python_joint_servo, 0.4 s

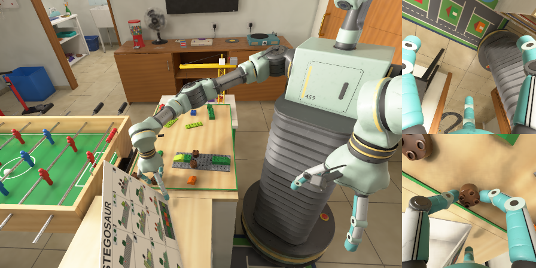R joints 68 40 -65 50 -143 106 22, 591 -426 30, 0 0 -100, -67 75 0, 92, tips 0 -24 147, 20 14 147, -98 56 127. L joints 111 26 -98 82 -110 117 -74, 530 137 305, 0 0 -100, 0 -100 0, 142, tips 0 82 147, 71 -41 147, -71 -41 147. Torso joints 337. Base. Camera 894 92 708, -59 -51 -62, -62 78 -5
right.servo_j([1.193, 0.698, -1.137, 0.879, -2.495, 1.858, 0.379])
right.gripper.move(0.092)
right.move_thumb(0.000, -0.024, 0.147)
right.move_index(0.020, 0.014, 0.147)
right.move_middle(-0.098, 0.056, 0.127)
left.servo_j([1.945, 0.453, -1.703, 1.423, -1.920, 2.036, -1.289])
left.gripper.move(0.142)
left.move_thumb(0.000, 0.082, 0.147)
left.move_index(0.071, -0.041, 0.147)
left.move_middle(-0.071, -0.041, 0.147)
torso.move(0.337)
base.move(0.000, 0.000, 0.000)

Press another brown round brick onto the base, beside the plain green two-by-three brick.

right.servo_j([1.240, 0.723, -1.159, 0.925, -2.496, 1.917, 0.375])
right.gripper.move(0.077)
right.move_thumb(0.000, -0.019, 0.145)
right.move_index(0.015, 0.006, 0.144)
left.servo_j([1.945, 0.453, -1.703, 1.424, -1.920, 2.036, -1.288])
